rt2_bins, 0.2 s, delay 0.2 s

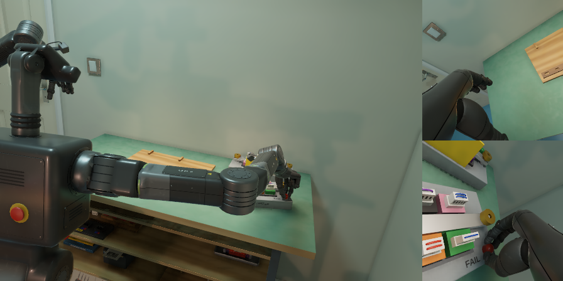R 434 -743 57, -4 -20 -98, 81 -58 9, 10, tips 15 35 123, 24 60 125, 6 60 126, -10 43 56, -22 42 51. L 386 123 361, 0 0 -100, -100 0 0, 96, tips 15 12 123, 21 -106 124, 4 -106 125, -13 -107 122, -28 -104 102. Base. Camera -558 -544 598, 93 10 -34, 14 -99 9

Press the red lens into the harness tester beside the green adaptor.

0 128 128 128 128 128 128 209 128 126 128 128 130 128 128 130 127 128 128 128 128 128 128 128 128 128 128 128 128 0 128 128 128 128 128 128 128 128 128 128 128 128 128 128 128 128 128 128
